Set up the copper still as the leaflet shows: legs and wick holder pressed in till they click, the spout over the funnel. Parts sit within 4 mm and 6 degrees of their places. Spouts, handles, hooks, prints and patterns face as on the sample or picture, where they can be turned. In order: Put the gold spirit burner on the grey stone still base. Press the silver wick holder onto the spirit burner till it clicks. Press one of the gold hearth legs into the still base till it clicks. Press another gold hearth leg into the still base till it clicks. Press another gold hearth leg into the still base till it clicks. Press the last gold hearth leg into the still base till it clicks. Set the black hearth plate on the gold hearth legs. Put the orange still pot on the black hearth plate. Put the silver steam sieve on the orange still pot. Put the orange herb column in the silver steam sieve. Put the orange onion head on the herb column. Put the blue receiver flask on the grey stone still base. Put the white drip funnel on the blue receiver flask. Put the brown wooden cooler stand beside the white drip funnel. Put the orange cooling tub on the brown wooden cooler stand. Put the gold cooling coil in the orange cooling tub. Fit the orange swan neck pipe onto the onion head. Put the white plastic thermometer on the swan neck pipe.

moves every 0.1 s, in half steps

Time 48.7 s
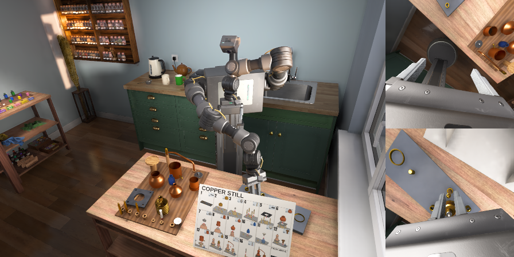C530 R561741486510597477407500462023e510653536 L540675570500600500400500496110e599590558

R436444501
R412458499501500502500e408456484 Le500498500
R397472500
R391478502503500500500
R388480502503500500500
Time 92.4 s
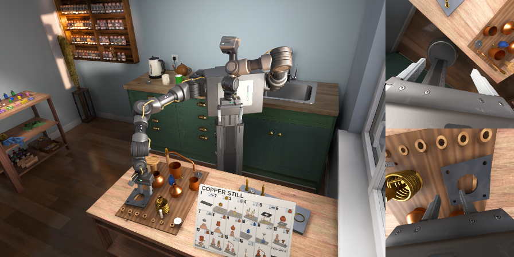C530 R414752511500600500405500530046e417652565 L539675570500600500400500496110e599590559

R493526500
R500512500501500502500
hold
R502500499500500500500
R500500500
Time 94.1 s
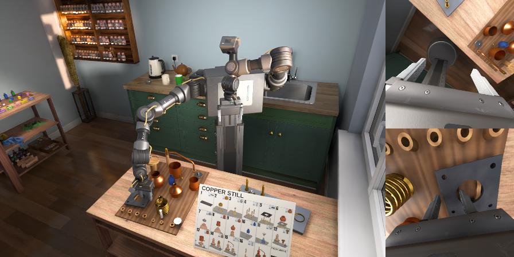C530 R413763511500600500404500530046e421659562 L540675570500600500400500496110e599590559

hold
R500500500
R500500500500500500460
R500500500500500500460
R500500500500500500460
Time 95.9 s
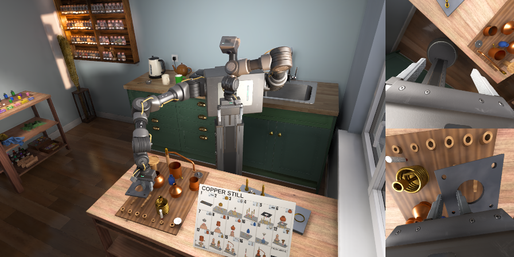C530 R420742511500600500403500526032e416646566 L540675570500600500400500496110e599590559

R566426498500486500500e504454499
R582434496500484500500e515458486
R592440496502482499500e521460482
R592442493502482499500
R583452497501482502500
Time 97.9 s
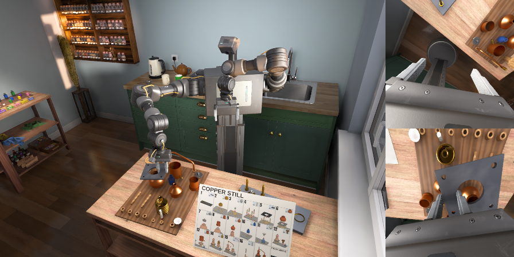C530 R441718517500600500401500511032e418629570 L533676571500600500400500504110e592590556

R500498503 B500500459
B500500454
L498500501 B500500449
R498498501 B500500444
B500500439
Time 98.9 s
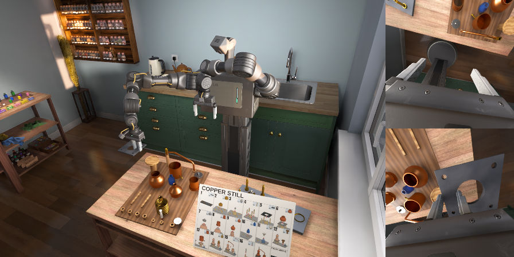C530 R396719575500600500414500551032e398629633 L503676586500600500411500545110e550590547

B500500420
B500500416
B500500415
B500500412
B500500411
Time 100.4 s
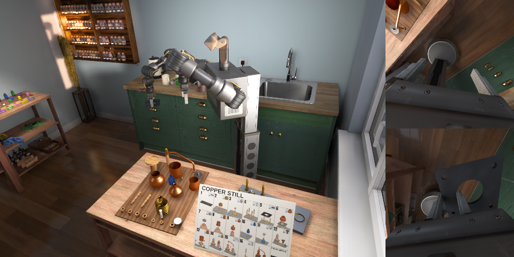C530 R402718732500600500492500600032e450629764 L473676652500600500484500599110e469590591

B500500422
R502498499 B500500426
B500500430
R500498497 B500500433
B500500437
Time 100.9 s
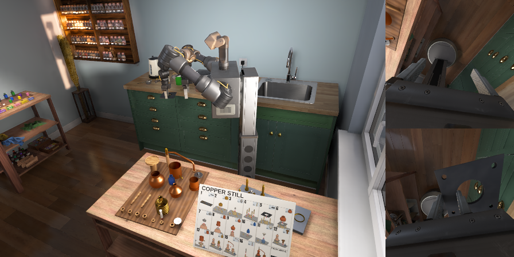C530 R430719769500600500519500598032e484629787 L477676673500600500511500599110e457590615

B500500441
L500500497 B500500446
B500500451
R499498498 B500500456
B500500461
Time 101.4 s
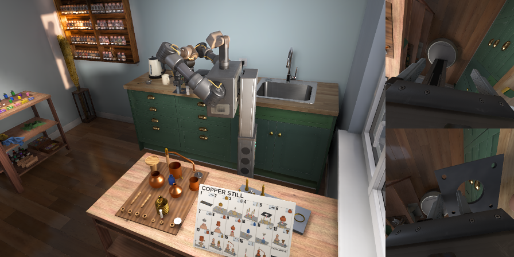C530 R455719790500600500537500593032e512629798 L483676687500600500530500595110e453590634

B500500467
R499498496500498500500 B500500472
B500500477
R499498498 B500500482
R499496498 L499500496 B500500488
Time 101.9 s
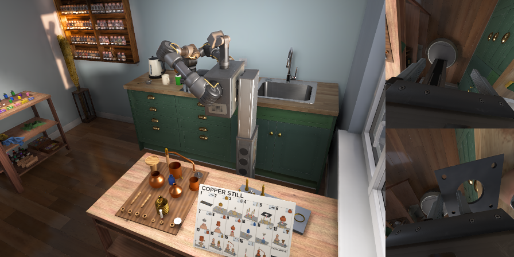C530 R469719799500600500545500589032e527629801 L487676693500600500539500592110e452590644

hold
R498498497 B496500499
L499498498 B488500501
B477500501
B466500500
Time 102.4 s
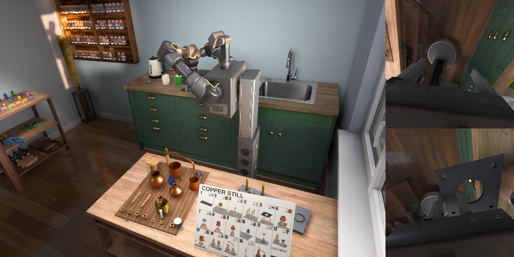C530 R473719798500600500546500589032e532629799 L490676692501600500540500592110e456590642

R510492497 B456500500
B447500500
B441500500
B435500500
B433500500
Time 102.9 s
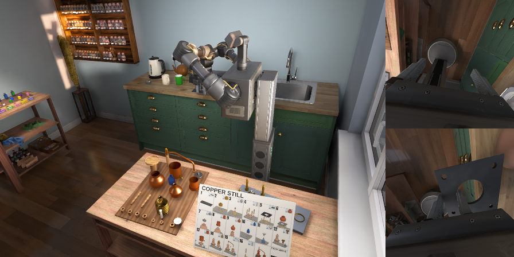C530 R500719786500600500546500589032e558629788 L517676680500600500540500592110e481590631

B431500501
B430500500
B433500500
B437500500
B442500501
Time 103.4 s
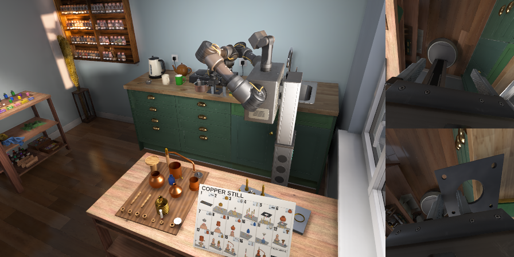C530 R533718772500600500546500589032e590629774 L550675666500600500540500592110e514590617

B450500501
B459500500
B468500500
B480500500
hold
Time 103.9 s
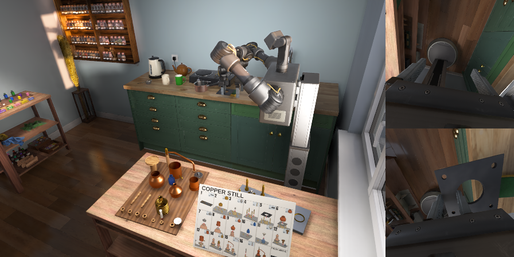C530 R551718764499600500546500589032e608629766 L569675658499600500540500592110e532590609

B499500503
B501500508
B500500515
B500500522
R501494494 B500500529
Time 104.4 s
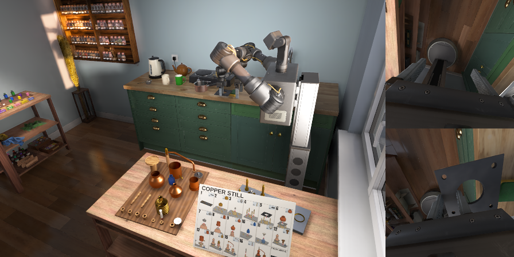C530 R545719761500600500543500590032e603629765 L566676656500600500536500593110e532590605

B500500535
B500500540
L496502498 B500500546
B500500552
B500500558
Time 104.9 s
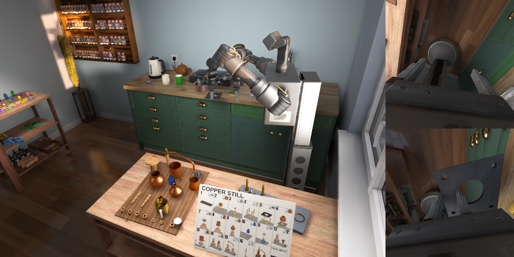C530 R523719746500600500528500596032e579629758 L560676645500600500522500598110e535590589

B500500562
R499496496 B500500566
B500500570
B500500574
B500500579
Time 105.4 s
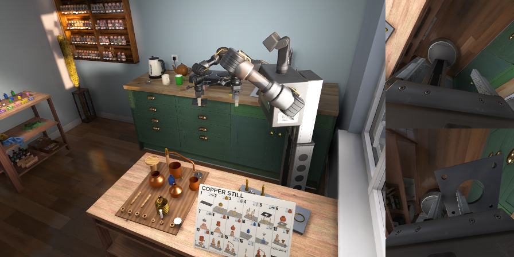C530 R494719715500600500504500600032e545629741 L555676626500600500497500600110e543590566

B500500582
R500498497 B500500583
B500500585
L502498499 B500500588
B500500588
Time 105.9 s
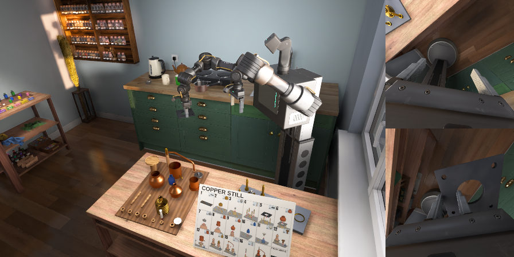C530 R470719668500600500474500596032e511629708 L554676602500600500467500594110e561590541

B500500589
B500500588
B500500589
B500500587
B500500586
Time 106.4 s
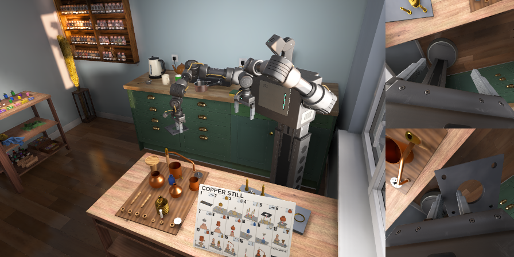C530 R461719613500600500444500583032e487629664 L562675577500600500439500579110e588590522

B500500584
B500500582
B500500578
L501500502 B500500575
B500500572
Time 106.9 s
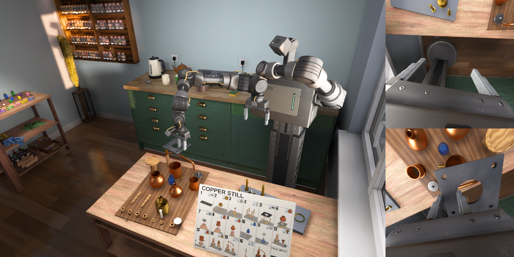C530 R468719563500600500423500563032e478629620 L575675558500600500419500558110e616590513

B500500566
B500500563
B500500558
B500500553
R500498503 B500500547
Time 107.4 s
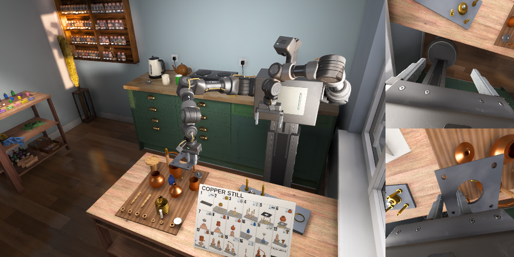C530 R483719528500600500411500545032e480629585 L589676547500600500408500539110e638590512

B500500541
B500500534
R500498503 B500500528
B500500522
L498500501 B500500516
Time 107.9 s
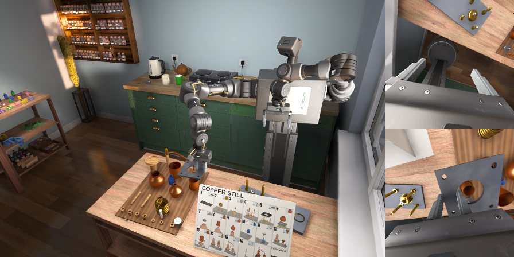C530 R494719511500600500406500534032e484629568 L597676542500600500404500527110e650590513

R498498504 B500500509
hold
hold
hold
hold
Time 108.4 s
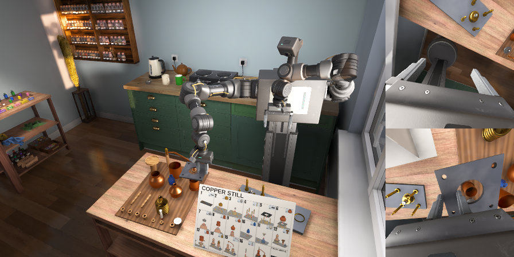C530 R495719509500600500405500532032e485629566 L598676542500600500403500526110e652590514

R502496499
hold
hold
hold
R519502498500502500500
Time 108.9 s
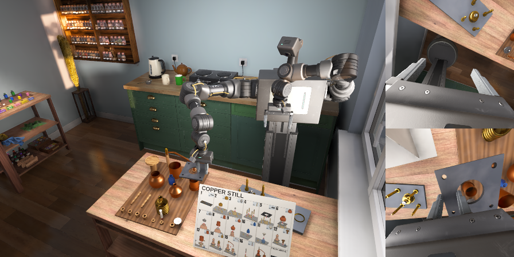C530 R495718509500600500405500532032e485629566 L598676542500600500403500526110e652590514

R539504495500504500500
R566510491501506502500
R585512486501510502500
R602516483500512500500
R611518481500512500500
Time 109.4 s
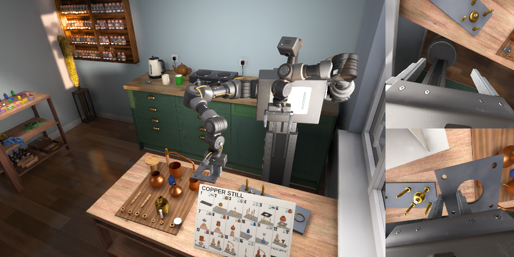C530 R515722506500600500408500540032e489631558 L598676542500600500403500526110e652590514

R614518482500512500500e547510439
R614518482500512500500e553510437
R615520483500512500500e560508437
R615520483500512500500
R614518482500512500500
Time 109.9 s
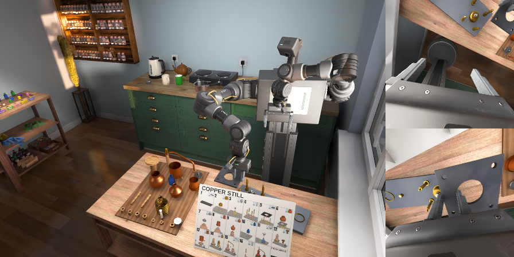C530 R544727501500600500413500550032e503634542 L598676542500600500403500526110e652591514

R614518482500512500500
R605520483500512500500
R595524486500510500500
R573534487498508501500
R548544494
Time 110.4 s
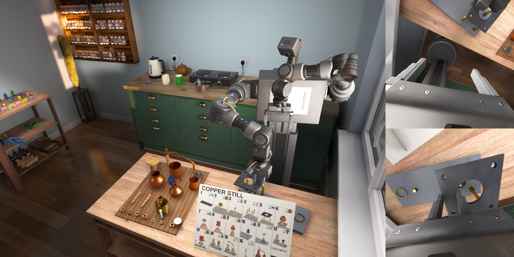C530 R567735497500600500418500557032e521640529 L598676542500600500403500526110e652590514

R523540498500502500500
R507528500
R500512500
hold
hold
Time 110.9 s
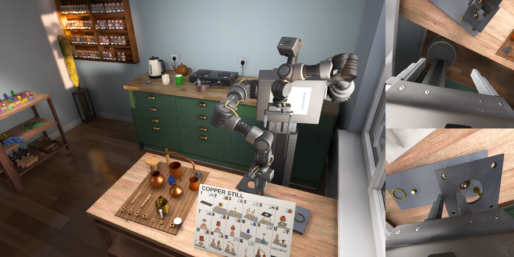C530 R569740496500600500418500557032e523645528 L598676542500600500403500526110e652590514

R501498502
hold
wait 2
R500506500
R502514499501502502500
R503520500
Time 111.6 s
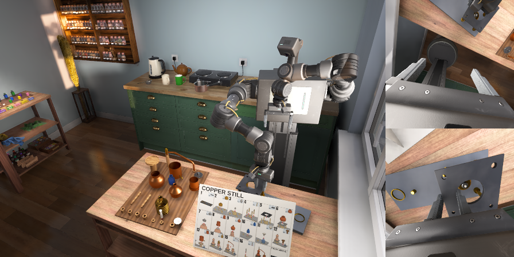C530 R569741496500600500418500558032e524646527 L598676542500600500403500526110e652590514

R501520502
R498518501
R500516500
hold
R501504502
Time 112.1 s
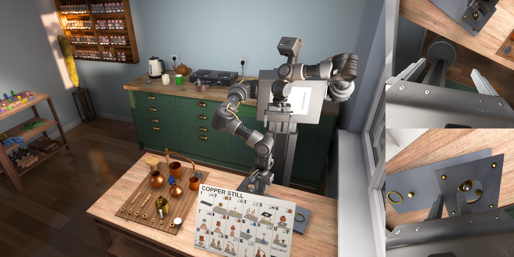C530 R569745496500600500419500558032e525649527 L598676542500600500403500526110e652590514

hold
hold
R500504500500500500510
R500504500500500500509
hold
hold
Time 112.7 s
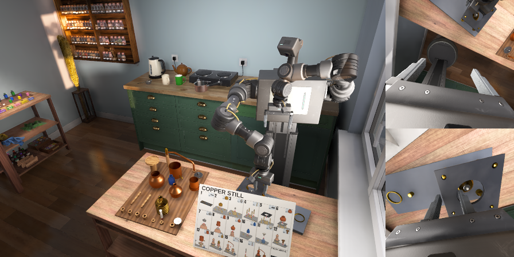C530 R569746496500600500419500558041e525650527 L598676542500600500403500526110e652591514

hold
hold
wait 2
R498486501
R497472502e494476502
R486454505e483460508
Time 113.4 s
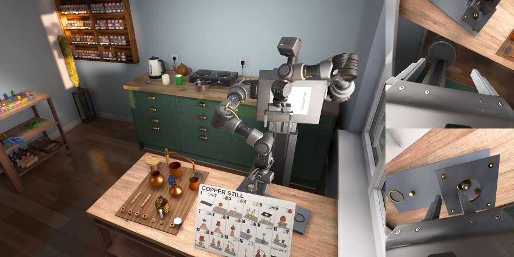C530 R569742497500600500419500558041e524648527 L598676542500600500403500526110e652590514

R473446511500500500525
R448450517498500501500
R424464525
R403480531498502501500
R393490534498502501500
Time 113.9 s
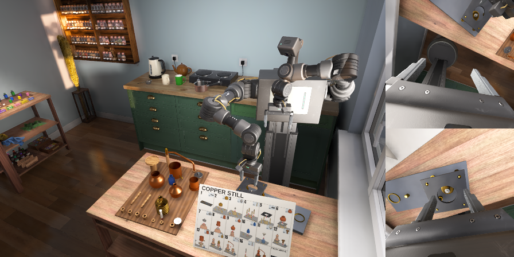C530 R552733502499600499419500559066e511640535 L598676542500600500403500526110e652590514

R391496535497502502500
R391496535e425488570
R394498535498500501500
R393496534498500501500
R389496536498502504500
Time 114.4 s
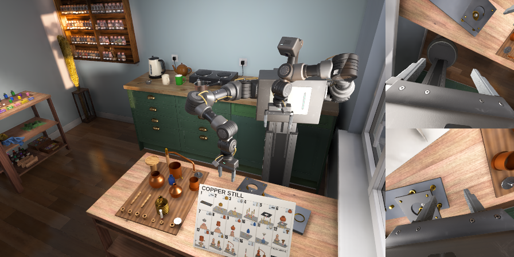C530 R524732511498600497419500559066e492638554 L598676542500600500403500526110e652590514

R391498535
R391498535497502502500
R391496535e455496579
R391496535497502502500
R391496535
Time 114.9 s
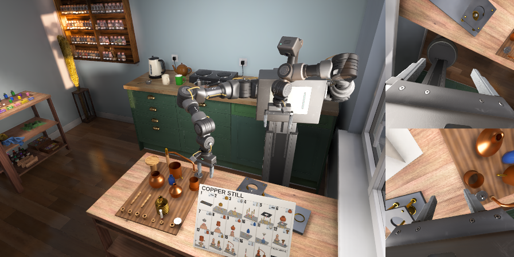C530 R497731520496600494420500560066e479638574 L598676542500600500403500526110e652590514

R394498535497500502500
R391496535497500502500
R391498535498502504500
R393496534498502504500e486500551
R394496535e488500547
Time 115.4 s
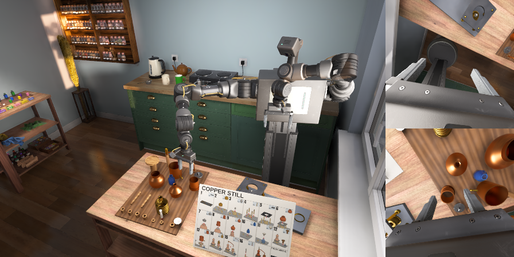C530 R469731530494600492421500561066e474639590 L598676542500600500403500526110e652590514

R393496534497502502500e490504540
R393496534e493506530
R391498535498502504500e496506521
R391496535e496502515
R393496534497502502500e500508500
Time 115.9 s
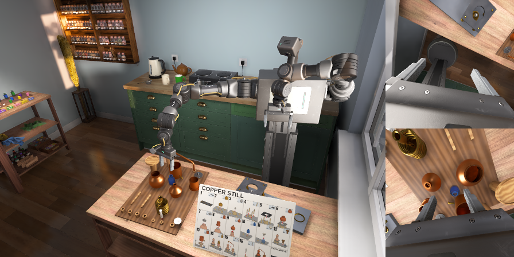C530 R442730539493599491421500562066e472640597 L598676542500600500403500526110e652590514

R403502531497502502500e499514496
R416514528
R437530520
R458542511500500503500
R479540506
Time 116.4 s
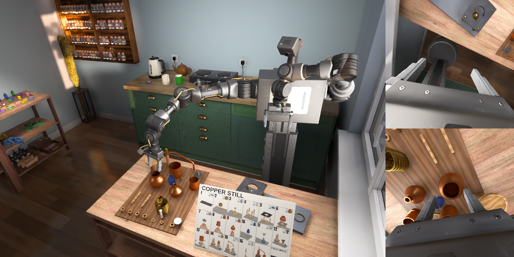C530 R425736544492599490422500562066e473645592 L598676542500600500403500526110e652590514

R492528503
R500512500
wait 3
R500500500
hold
hold
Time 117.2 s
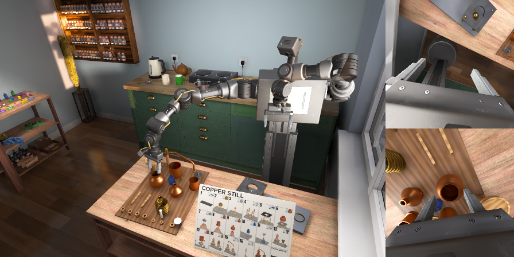C530 R424739544491599489422500562066e473647591 L598676542500600500403500526110e652590514

hold
R503512500
R503526500
R500534500
R500534500
R500528500
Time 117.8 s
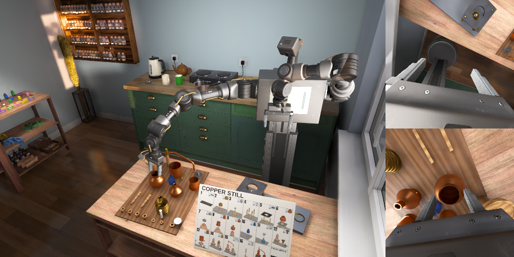C530 R424745544491599490422500563066e473651590 L598676542500600500403500526110e652590514

R500520500
hold
hold
hold
R501500502500500500460
R501500502500500500460
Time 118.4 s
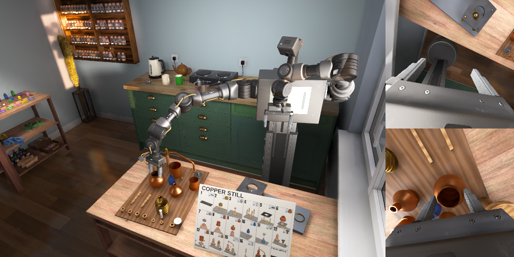C530 R424748544491599489422500562066e474652589 L598676542500600500403500526110e652590514

R500500500500500500460
R502498499500500500460
R502498499500500500490
R502498499500500500490
R500498500500500500490
hold
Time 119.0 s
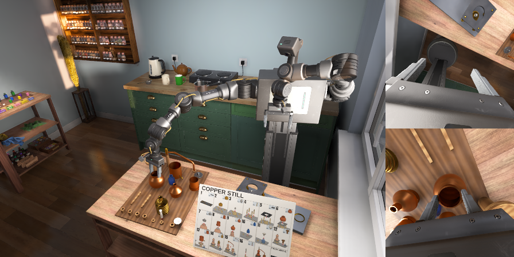C530 R424748544491599490422500562055e474652589 L598676542500600500403500526110e652590514

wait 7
R501484502
R503468500
R502448499
R506434498
R525424493
